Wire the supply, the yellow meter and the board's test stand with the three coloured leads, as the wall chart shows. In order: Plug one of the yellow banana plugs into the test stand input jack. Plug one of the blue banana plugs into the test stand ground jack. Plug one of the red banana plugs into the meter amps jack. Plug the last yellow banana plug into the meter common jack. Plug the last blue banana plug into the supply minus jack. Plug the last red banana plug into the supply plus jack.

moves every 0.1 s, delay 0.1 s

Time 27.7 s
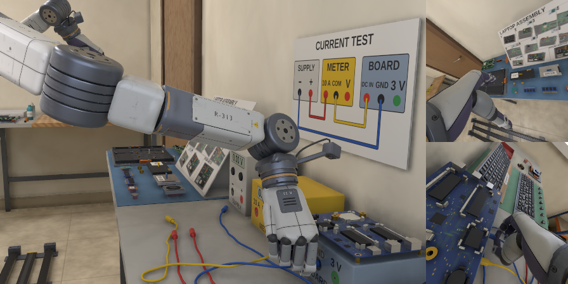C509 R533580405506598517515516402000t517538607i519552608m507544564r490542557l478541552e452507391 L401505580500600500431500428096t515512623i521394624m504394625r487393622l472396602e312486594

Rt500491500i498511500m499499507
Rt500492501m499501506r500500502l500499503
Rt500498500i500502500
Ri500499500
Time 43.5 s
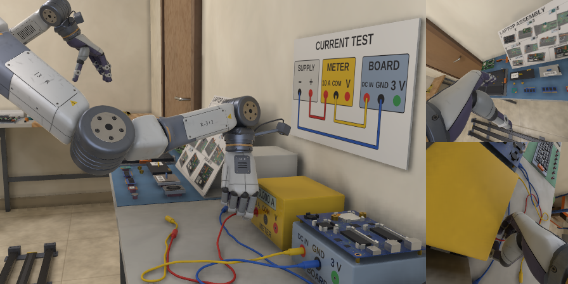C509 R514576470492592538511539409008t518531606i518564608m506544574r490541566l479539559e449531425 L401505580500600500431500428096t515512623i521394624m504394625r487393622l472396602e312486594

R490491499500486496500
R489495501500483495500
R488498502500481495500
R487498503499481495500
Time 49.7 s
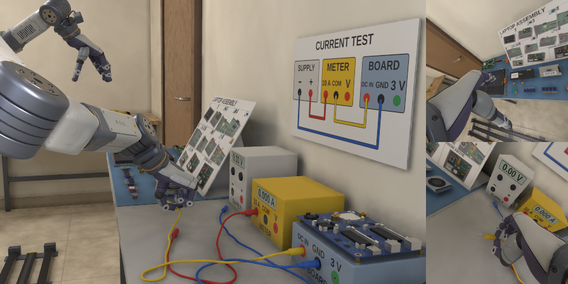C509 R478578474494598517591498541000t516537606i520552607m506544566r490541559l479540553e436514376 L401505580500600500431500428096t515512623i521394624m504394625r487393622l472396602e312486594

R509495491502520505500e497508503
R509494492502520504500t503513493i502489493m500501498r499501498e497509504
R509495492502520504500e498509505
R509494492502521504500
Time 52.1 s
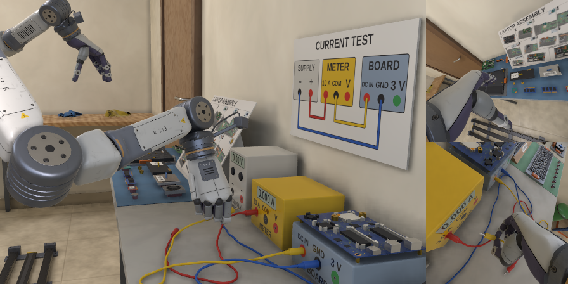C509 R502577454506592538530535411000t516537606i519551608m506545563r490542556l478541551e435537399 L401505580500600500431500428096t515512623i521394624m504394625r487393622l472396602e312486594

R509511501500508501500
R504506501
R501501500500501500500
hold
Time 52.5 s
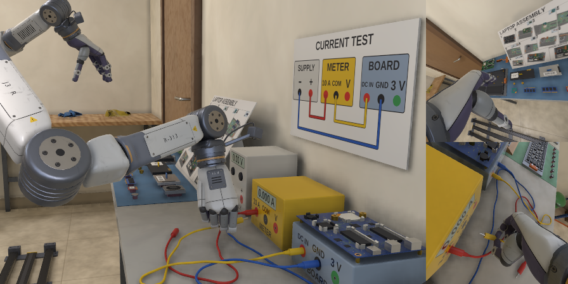C509 R506581455509592538518536408000t516537606i519551608m506545563r490542556l478541551e436539404 L401505580500600500431500428096t515512623i521394624m504394625r487393622l472396602e312486594

hold
hold
R504500501499502502500
R508499502498504505500
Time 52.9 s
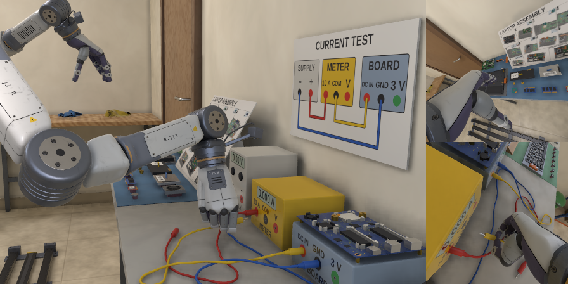C509 R506581455508592538517536409000t516537606i519551608m506545563r490542556l478541551e436539405 L401505580500600500431500428096t515512623i521394624m504394625r487393622l472396602e312486594

R512498503498506508500
R513498504498506509500
R511499504498505508500
R508499503498503506500
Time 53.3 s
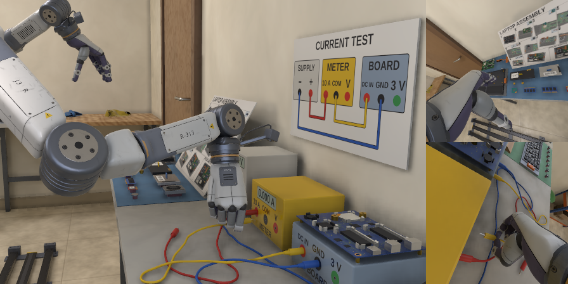C509 R510581456501594535507535407000t516537606i519551608m506545563r490542556l478541551e441537412 L401505580500600500431500428096t515512623i521394624m504394625r487393622l472396602e312486594

R507499501499502503500
R506499501
R506500501
R506500502
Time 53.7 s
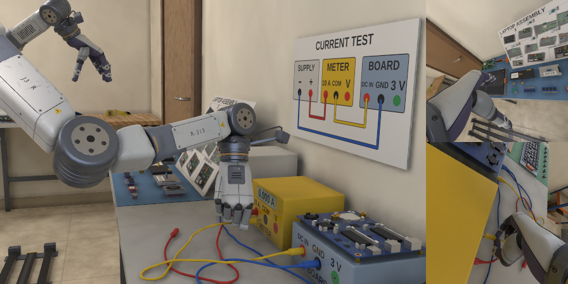C509 R512580456498594534503534406000t516537606i519551608m506545563r490542556l478541551e444535417 L401505580500600500431500428096t515512623i521394624m504394625r487393622l472396602e312486594

R506500501
R506500502
R507499502
R509499503
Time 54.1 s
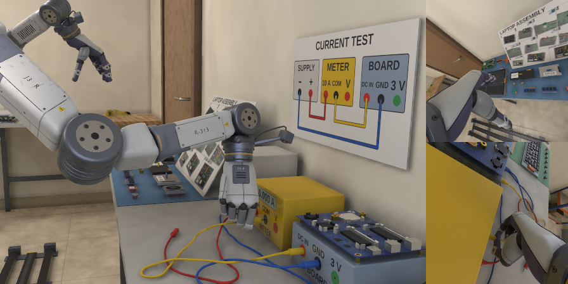C509 R515580457499594534503534406000t516537606i519551608m506545563r490542556l478541551e446534418 L401505580500600500431500428096t515512623i521394624m504394625r487393622l472396602e312486594

R510499503t504514492i503488492r500501499l500501500
R512498504t504516491i503486490
R512498504t505519489i504484488
R514497504t505521487i504481486
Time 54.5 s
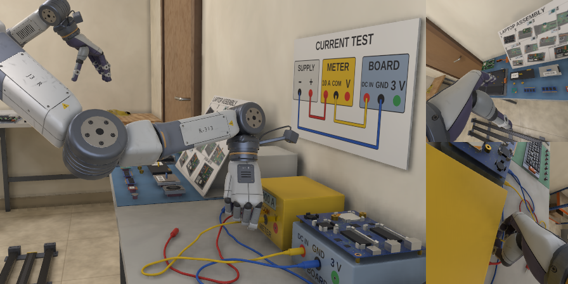C509 R517580457498594534503534406000t515538606i519552608m506545563r490543556l478542551e447532421 L400505580500600500431500428096t515512623i521394624m504394625r487393622l472396602e312486594

R512498504t507522485i505479483
Rt508524482i506476479
hold
hold
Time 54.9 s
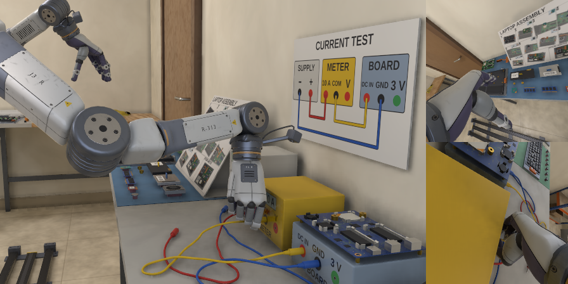C509 R519580458498594534502534406000t513539606i519553609m506545563r490543556l478542551e449531423 L400505580500600500431500428096t515512623i521394624m504394625r487393622l472396602e312486594

R505498502
R503499501e501497495
R501499500
R499499500t508523483i506476480
Rt506517489i504483486m500500502r500499502l500499501
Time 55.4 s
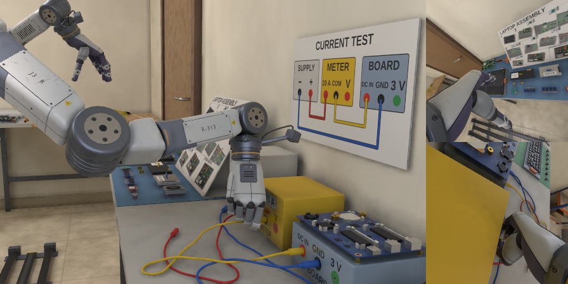C509 R518580458499594534503534406000t514539606i519553609m506545563r490543556l478542551e449531421 L400505580500600500431500428096t515512623i521394624m504394625r487393622l472396602e312486594

Rt504503496i501498495m500499505r500498507l501499503
R501499501t503493501i499509499m500497508r500498506l501497506
Rt503491502i498511500m500499509r500499507l501498507
Rt503491503i498511501r500499505
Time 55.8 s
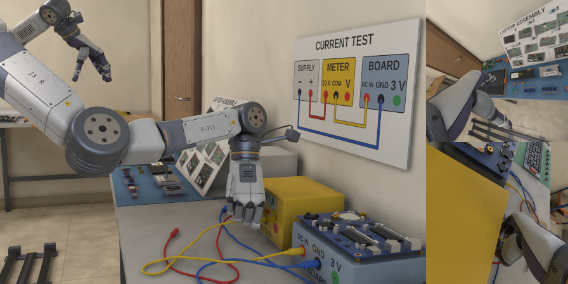C509 R518580458499594534503534406000t515537605i519555607m507543568r490541561l478540554e448531421 L400505580500600500431500428096t515512623i521394624m504394625r487393622l472396602e312486594

Rt502495500i499504500r500499503
Rt500499499l500500501
Rt500501499m500500501r500500501
Ri500499500
R500499499
R499491498
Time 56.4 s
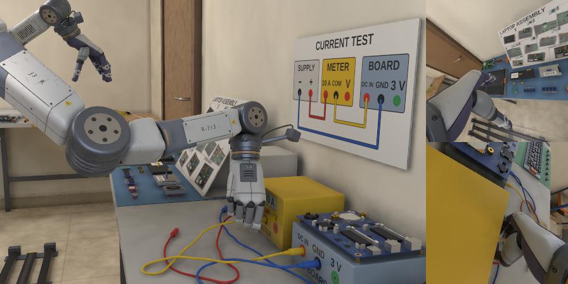C509 R518580458499594534503534406009t518530607i518564608m507543574r490540566l478539559e448531421 L401505580500600500431500428096t515512623i521394624m504394625r487393622l472396602e312486594

R497482497500499500500
R493479501499496498500
R491483507498492497500
R488489515497487495500
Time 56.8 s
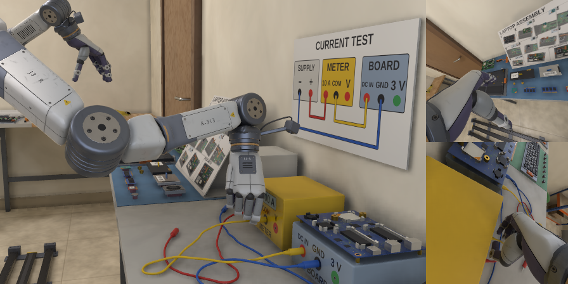C509 R517574457499594534505534406008t518530607i518564608m507543574r490540566l478539559e448531419 L401505580500600500431500428096t515512623i521394624m504394625r487393622l472396602e312486594

R487494520496484495500
R486497523495482494500
R486497525495482493500
R487497526495481493500
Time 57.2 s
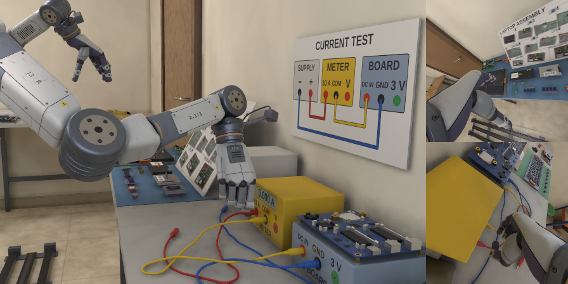C509 R512571464500596529526528407008t518530607i518564608m507543574r490540566l478539559e447532417 L401505580500600500431500428096t515512623i521394624m504394625r487393622l472396602e312486594

R488498526495481493500
R490499527495482493500
R490501529495482493500
R492502531495482494500
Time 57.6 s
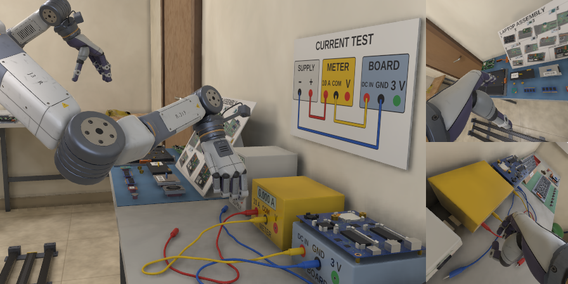C509 R508570474503598522551517416008t518530607i518564608m507543574r490540566l478539559e446533418 L401505580500600500431500428096t515512623i521394624m504394625r487393622l472396602e312486594

R494504532495481493500
R496504532496481493500e503499510
R497506532496482493500e503499510
R497511529496483494500
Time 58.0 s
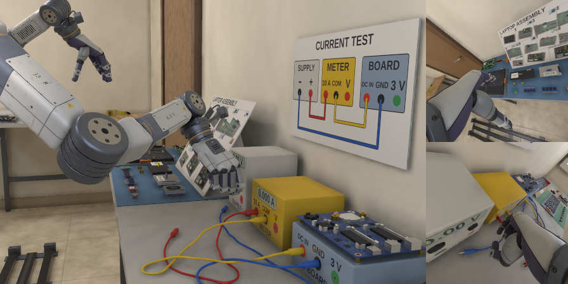C509 R505572486507598516572506430008t518530607i518564608m507543574r490540566l478539559e446534422 L401505580500600500431500428096t515512623i521394624m504394625r487393622l472396602e312486594

R498516525496484494500
R499520514497488495500
R500520506498492497500
R499515500
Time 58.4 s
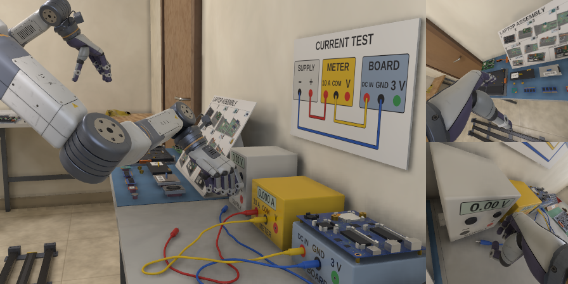C509 R504577496512598513585497447008t518530607i518564608m507543574r490540566l478539559e446534425 L401505580500600500431500428096t515512623i521394624m504394625r487393622l472396602e312486594

hold
hold
hold
hold
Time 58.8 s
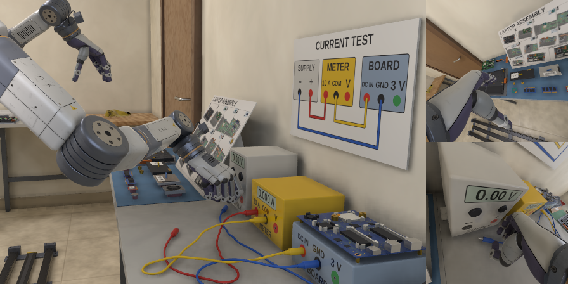C509 R504581496512598513586496450008t518530607i518564608m507543574r490540566l478539559e445535425 L401505580500600500431500428096t515512623i521394624m504394625r487393622l472396602e312486594

hold
R500506500500501500500
R500512499
R499515500500501500500
R500512499
